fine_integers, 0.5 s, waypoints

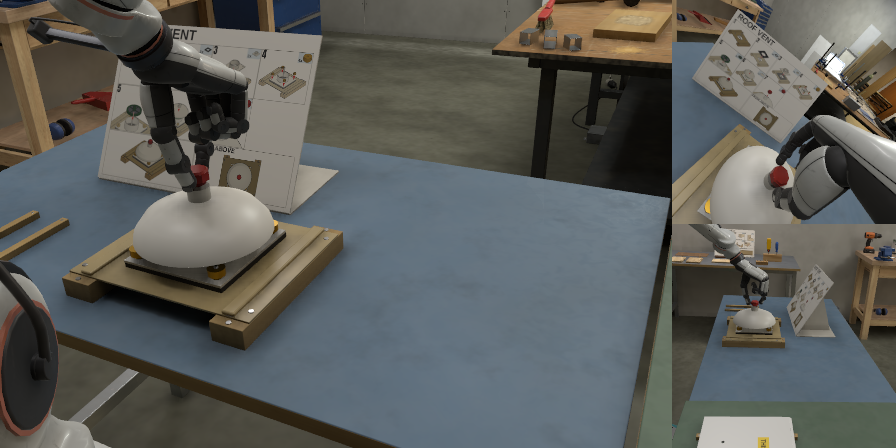R 573 225 165, 0 -1 -100, 100 4 0, 20, tips 13 38 176, 31 94 178, 10 64 99, -14 58 88, -31 58 80. Base. Camera -95 -347 526, 78 42 -47, 46 -89 -4
57277,22498,16480,21759,22550,-41,1990,1316,3753,17648,3068,9382,17830,968,6363,9881,-1410,5824,8850,-3051,5777,7969,0,0,0

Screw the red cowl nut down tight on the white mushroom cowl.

57275,22472,16469,21764,22546,-51,0,1031,6001,17480,3490,7108,17455,967,6358,9802,-1425,5798,8778,-3060,5789,7895,13,4,-1
